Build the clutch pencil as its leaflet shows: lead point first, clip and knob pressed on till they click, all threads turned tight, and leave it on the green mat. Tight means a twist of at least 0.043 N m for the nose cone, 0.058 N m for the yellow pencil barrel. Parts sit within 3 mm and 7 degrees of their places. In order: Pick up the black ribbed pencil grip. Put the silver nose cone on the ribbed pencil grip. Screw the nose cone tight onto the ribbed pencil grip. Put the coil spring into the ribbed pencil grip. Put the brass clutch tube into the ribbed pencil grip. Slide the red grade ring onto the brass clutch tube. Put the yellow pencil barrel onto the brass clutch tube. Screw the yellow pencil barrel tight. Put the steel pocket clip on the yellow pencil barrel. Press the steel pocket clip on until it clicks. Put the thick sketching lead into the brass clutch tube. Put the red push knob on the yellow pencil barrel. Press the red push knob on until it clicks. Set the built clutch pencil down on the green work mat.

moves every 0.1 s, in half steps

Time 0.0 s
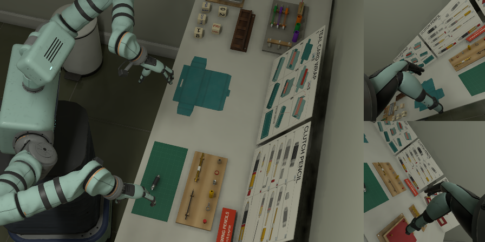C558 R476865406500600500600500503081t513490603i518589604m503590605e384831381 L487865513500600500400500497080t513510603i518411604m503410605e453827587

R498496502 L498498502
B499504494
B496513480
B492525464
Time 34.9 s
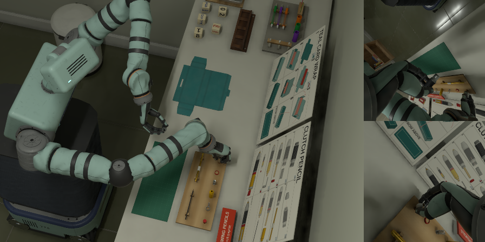C558 R546936481500600500599500484010t513527604i518550606m503548606e460891442 L494909495583542464556436553010t512474605i517451605m503452605e468843588

R468438498516496500500
R440434495532492502500e470498426
R414432492544488501500t500505499i500496499m501497499
R400430490552486500500
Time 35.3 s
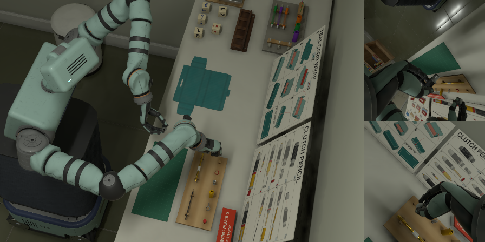C558 R534922481500598521600503490010t513527604i517550606m503548606e453889426 L494909495583542464556436553010t512474605i517451605m503452605e468843588

R396428492556486501500
R396428492556486501500t500506499m500498499
R398428494555486498500
R404436497549488498500
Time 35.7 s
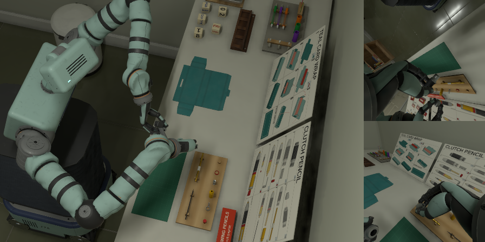C558 R514909480498584554600503500009t513527605i518549606m504548606e438895406 L494909495583542464556436553010t512474605i517451605m503452605e468843588

R415448504540490499500
R433468518526492499500 Lt502479492
R452486529
R473498527
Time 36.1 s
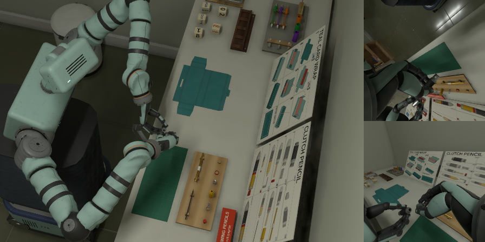C558 R497899483496568573600500506009t513527605i518549606m504548606e429899400 L494909495583542464556436553010t512474605i517451605m503452605e468843588

R487504521
R495504511
hold
R498498502
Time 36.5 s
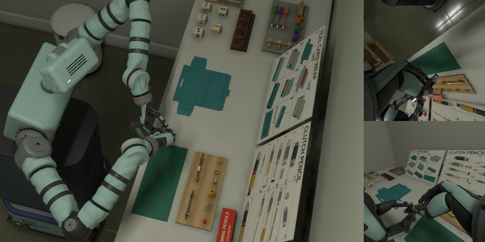C558 R495900486495568573600500507009t513527605i518549606m504548606e430899400 L494909495583542464556436553010t512474605i517451605m503452605e468843588

hold
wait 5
R500498504
hold
hold
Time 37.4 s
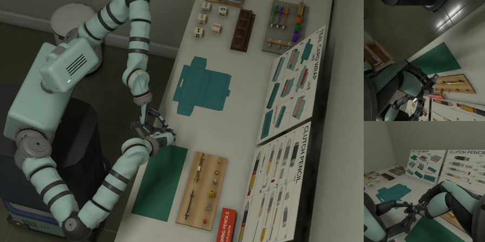C558 R496901486495568573600500507009t513527605i518549606m504548606e430899400 L494909495583542464556436553010t512474605i517451605m503452605e468843588

hold
R498496502504496502500
R498498504507494505500
R499504508506496503500
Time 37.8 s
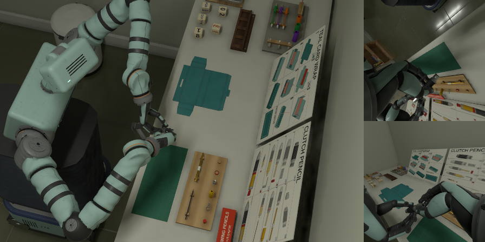C558 R495901487491566575599502510009t513527605i518549606m504548606e430901400 L494909495583542464556436553010t512474605i517451605m503452605e468843588

R499506512
R499506512
R499504510
R497502508
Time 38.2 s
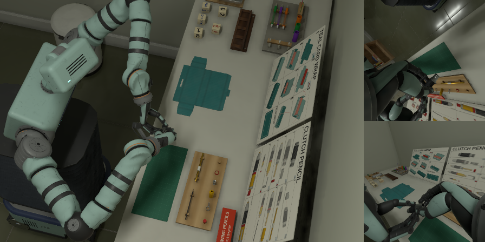C558 R496903489491565575599502510009t513527605i518549606m504548605e431902401 L494909495583542464556436553010t513474605i517451605m503452605e468843588

R498498504
hold
hold
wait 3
R498498502501510512500
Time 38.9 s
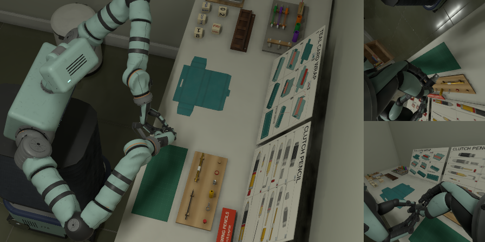C558 R496903489491565575600504509009t513527605i518549606m504548605e431902401 L494909495583542464556436553010t513474605i517451605m503452605e468843588

R498498502499522524500
R498498502499540542500
R496498502497556560500
R496498502496564568500
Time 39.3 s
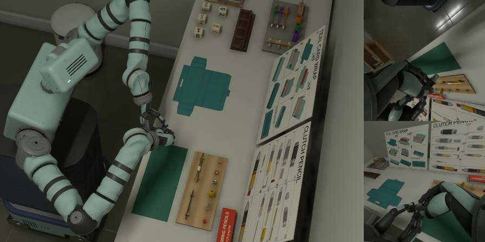C558 R495903489493563578589539476009t512527605i518549606m504548606e434894404 L494909495583542464556436553010t513474605i517451605m503452605e468843588

R498498502496568572500e541450541
R498496504498570572500
R496496504498570572500
R496498504495568574500
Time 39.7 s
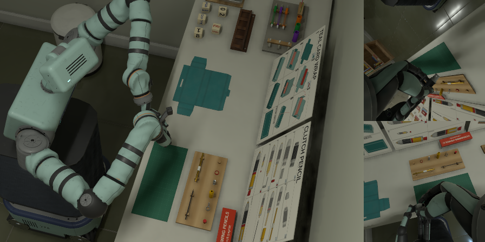C558 R495903489500562579542571444009t512527605i518549606m504548606e442884413 L494909495583542464556436553010t513474605i517451605m503452605e468843588

R496498502495568574500
R496496504495568574500
R496496504497568574500
R498496504498568572500
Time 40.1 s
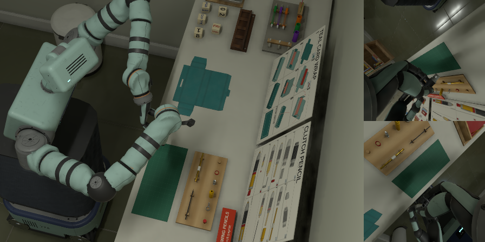C558 R495903489504565576466572440009t512527605i518549606m504548606e449878423 L494909495583542464556436553010t513474605i517451605m503452605e468843588

R498498504498568572500
R496498504498568572500
R496496502498568572500e523534527
R498496502498568570500
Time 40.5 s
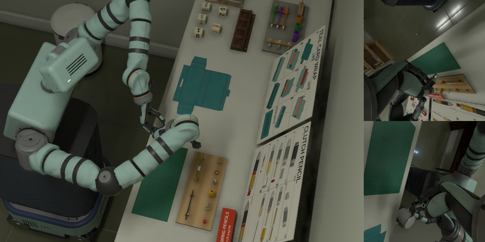C558 R495902489505570571406528479009t512527605i518549606m504548606e454881430 L494909495583542464556436553010t513474605i517451605m503453605e468843588

R498498502498568570500
R498498502498568572500
R498498502498568572500
R498498502499568572500
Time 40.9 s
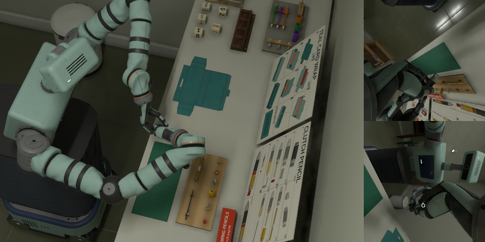C558 R495903489501574567408475530009t512527605i518549606m504548606e455895429 L494909495583542464556436553010t513475605i517452605m503453605e468843588

R496500504499570572500
R498498502498570572500
R498498502499570572500
R498498502499570572500
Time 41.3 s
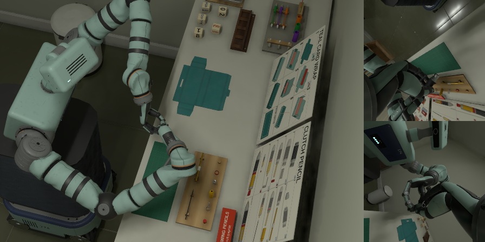C558 R495903489495575566452440564009t512527605i518549606m504548606e450914423 L494909495583543464556436553010t513474605i517452605m503453605e468843588

R498498500499570572500
R500498502500570570500e457554469
R500498502498570570500
R498498502498568570500
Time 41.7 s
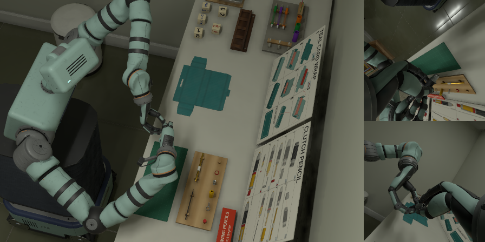C558 R496903489489572568535438570009t512527605i518549606m504548606e440924416 L494909495583543464556436553010t513474605i517452605m503452605e468843588

R498498502498564564500 Lt500478492
R498498502500548548500
R498496502502530530500e489498489
R498498502500514514500
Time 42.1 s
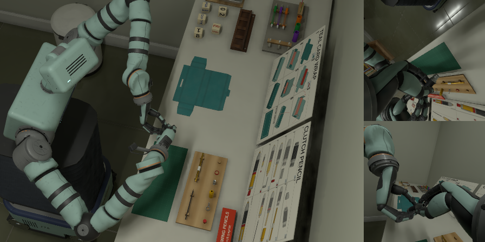C558 R495903489489569572571455554009t512527605i518549606m504548606e435923409 L494909495583542464556436553010t513474605i517452605m503452605e468843588

R498498502500504504500t501504499
hold
Rm500498499
Rt501503499i500498499
Rt500501500i500499500m500499500
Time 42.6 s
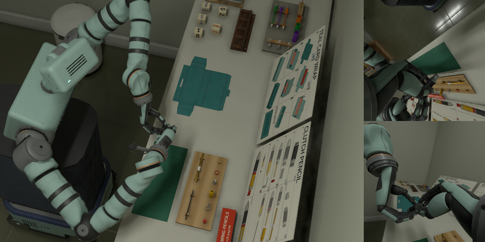C558 R495903489489569572573457553010t512527605i518549605m503548606e434923409 L494909495583542464556436553010t512474605i517452605m503452605e468843588

Rt500499500i500501500m500501500
Rt500499500i500502500m500502500
Rt500498500i500502500m500502500
Rt500498500i500503500m500503500
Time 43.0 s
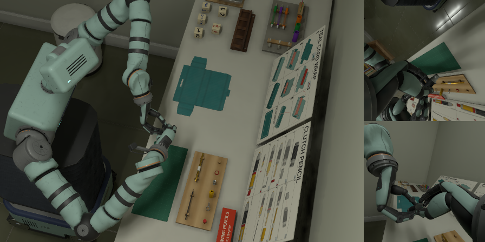C558 R495903489489569572573457553013t512525605i518551606m503550606e434923409 L494909495583542464556436553010t512474605i517452605m503452605e468843588

Rt500495500i500506500m500507500
Ri500507500m500508500
hold
Rt501499500
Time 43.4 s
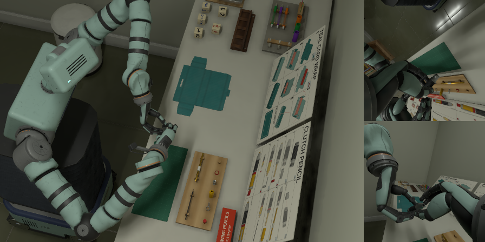C558 R495903489489569572573457553023t512521605i518557606m503557606e434923409 L494909495583542464556436553010t512474605i517452605m503452605e468843588

hold
hold
R498498502500500498500
R498498502499492490500
R498496504499480478500
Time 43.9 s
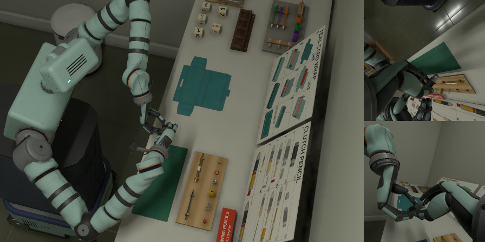C558 R495903489490570571568453556026t513520605i518558606m503559606e435924409 L494909495583542464556436553010t512474605i517452605m503452605e468843588

R498496504499460458500
R498498504501442440500
R498496502501432428500
R496496504501426422500
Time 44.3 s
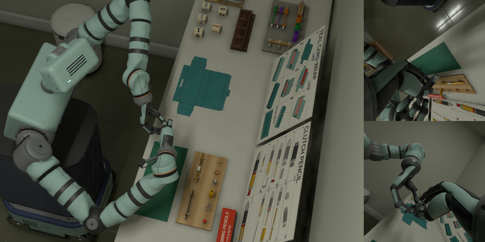C558 R495903489493573567510433574026t513520605i518559606m503559606e441924416 L494909495583542464556436553010t512474605i517452605m503452605e468843588

R496496504499424419500
R496496504499426419500
R496496504499426421500
R496498502497424421500
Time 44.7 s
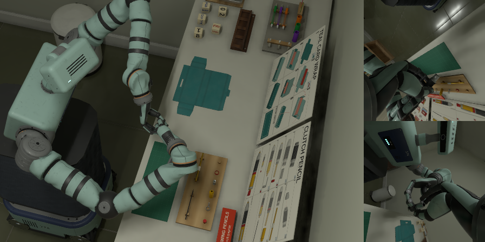C558 R495903490500575566433451555026t513520605i518559606m503559606e451911424 L494909495583542464556436553010t512474605i517452605m503452605e468843588

R496498502497424421500
R496496502497424421500
R496496500495426419500
R494496499495426419500
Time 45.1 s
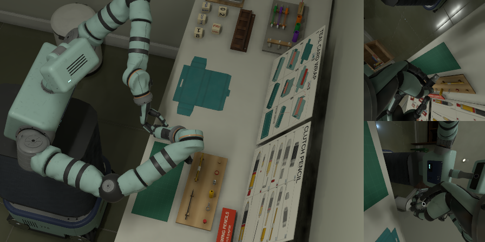C558 R495903490506573568401497512026t513520605i518559606m503559606e455892429 L494909495583542464556436553010t512474605i517452605m503452605e468843588

R494498499497424421500
R496500500497424421500
R498498500497424421500
R498498500495424421500
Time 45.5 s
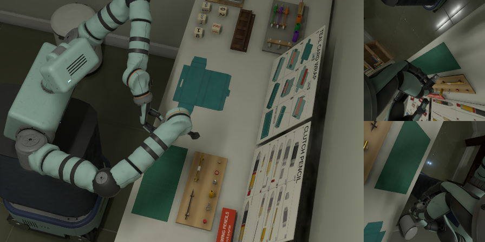C558 R495903490509569572433558453026t513520605i518559606m503559606e452879428 L494909495583542464556436553010t512474605i517452605m503452605e468843588

R498498500495424423500
R498496500497424423500e478506463
R498498500497424423500
R498498500497424423500
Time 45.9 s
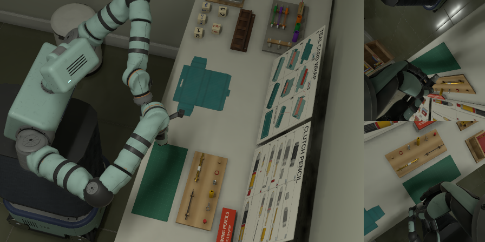C558 R495904490506566575511574433026t513520605i518559606m503559606e447879419 L494909495583542464556436553010t512474605i517452605m503452605e468843588

R498496500497424423500
R498496500497426425500
R500496502497424425500
R500498502499424425500
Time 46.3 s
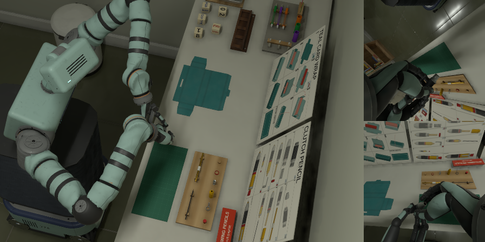C558 R495903490500567574581544461026t513520605i518559606m503559606e439886408 L494909495583542464556436553010t512474605i517452605m503452605e468843588

R500498502498428429500
R498498500498436435500
R498498500499452454500
R500498502501472472500
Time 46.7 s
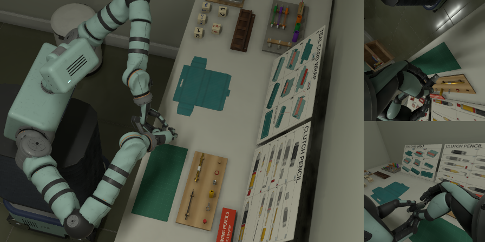C558 R495904490497569572600504500026t513520605i518559606m503559606e432896401 L494909495583542464556436553010t512474605i517452605m503452605e468843588

R500498502502486486500
R500498502
hold
hold
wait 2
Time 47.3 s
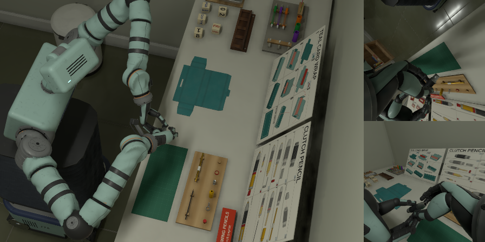C558 R495904490497569573600500504026t513520605i518559606m503559606e431898401 L494909495583542464556436553010t512474605i517452605m503452605e468843588

hold
R498498500502498500500t500507500i500494500m500494500
R500498498502498498500
Ri500493500m500494500
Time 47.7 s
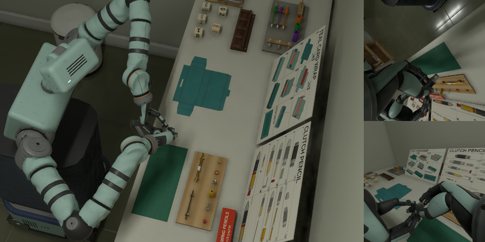C558 R496904489497568573600500505016t513525605i518554606m503554606e431899400 L494909495583542464556436553010t512474605i517452605m503452605e468843588

R498496502t500506499i500493499m500493499
Rt500501499i500493499m500494499
Ri500497500m500494500
Ri500499500m500495500
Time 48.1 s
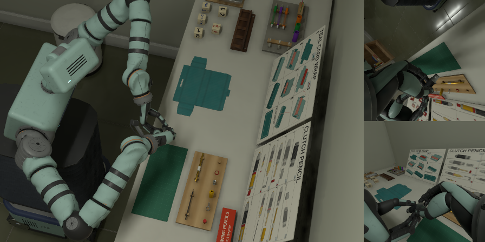C558 R495904490497568573600500505011t513525605i518550606m503547606e431899400 L494909495583542464556436553010t512474605i517452605m503452605e468843588

Rt500501500m500495500
R498498502500500502500t500505499i500496499m500500499
R498498502501510510500t500506499i499495499m500500499
R498496502499522524500
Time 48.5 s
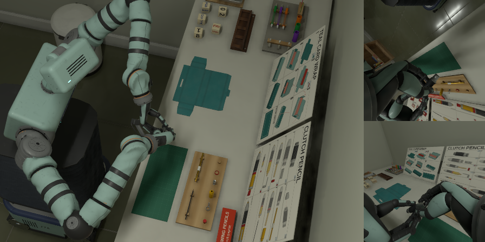C558 R496904489497567574600506499010t512526605i518549606m503547605e431898401 L494909495583542464556436553010t512474605i517452605m503452605e468843588

R498496502497538544500t501506498i499495498m500498499
R498496504497556560500t501506499
R498496504496566568500
R498496502494568572500t501507499i500495499
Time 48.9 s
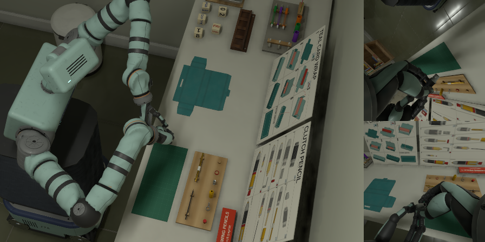C558 R496904490497567574583542465009t512526605i517548605m503547605e437888407 L494909495583542464556436553010t512474605i517452605m503452605e468843588

R496496502493568574500t502508498
R496496504495568574500i500494499m501497499
R498496504495568574500i500494498
R498496504495570574500
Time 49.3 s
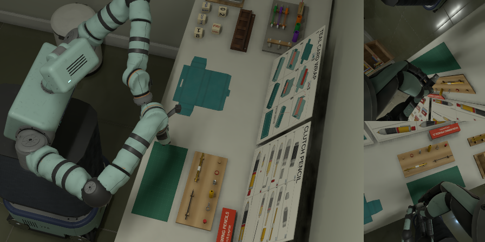C558 R495904490497568573512573432009t512527605i518549606m504547606e446877419 L494909495583542464556436553010t512474605i517452605m503452605e468843588

R498496504495570574500
R498498502498568572500
R498498502498568572500
R498496502498568572500e527518541
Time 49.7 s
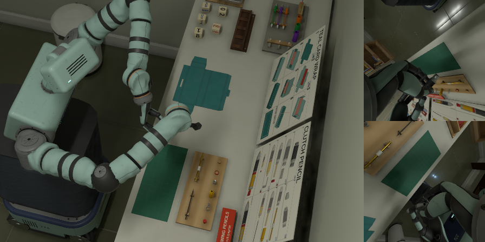C558 R495903490497569572439556444009t512527605i519549606m504547606e452874429 L494909495583542464556436553010t512475605i517452605m503452605e468843588

R498496502498568572500
R498498502498568572500
R498498502498568572500
R496498502500568570500
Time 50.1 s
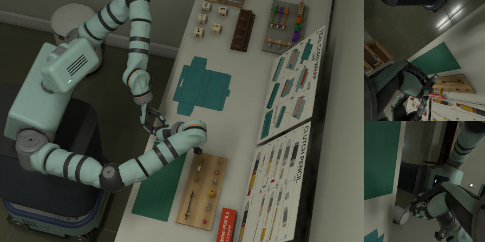C558 R496903490497569572403515481009t513527605i519549606m504547606e456882434 L494909495583542464556436553010t512475605i517452605m503453605e468843588

R496500500500568570500
R496500500499568572500
R496498502498570572500
R496498502498570572500e474596467
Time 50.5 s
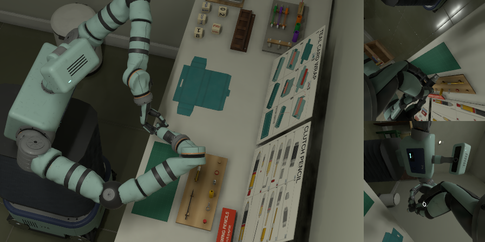C558 R495904490497570572418457539009t513527605i519549606m504547606e454901428 L494909495583543464556436553010t512475605i517452605m503453605e468843588

R496498502499570572500
R498498500499570572500
R498498500499570572500
R498498502499572572500
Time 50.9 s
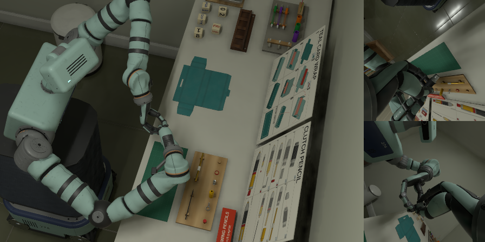C558 R495904490496570572482429568009t513527605i519549606m504547606e445918418 L494909495583543464556436553010t512475605i517452605m503452605e468843588

R498498500500572570500
R498498500500570570500
R496498502498568568500
R496498502499562562500
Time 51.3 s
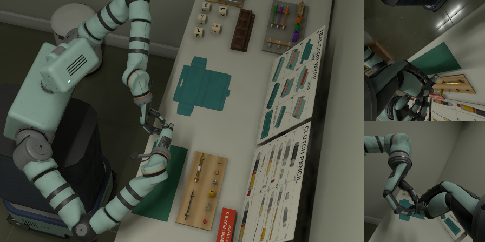C558 R495904490496569572554441560009t513527605i519549606m504547606e433919407 L494909495583542464556436553010t512474605i517452605m503452605e468843588

R498496502501544542500
R492496513500520520500e492454481
R487496521497506512500e489382475
R498498500499512512500e477358475
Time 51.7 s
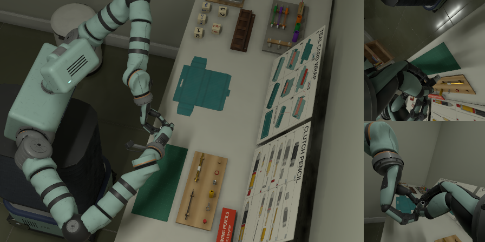C558 R494904492495569572571451552009t513526605i519548606m504547606e429903400 L494909495583543464556436553009t513475605i517452605m503454604e468843588

R506498485499514506500 Lm501506498
Re494480497
R500498498t502506498i499496498m500499499
R500496500500500500500
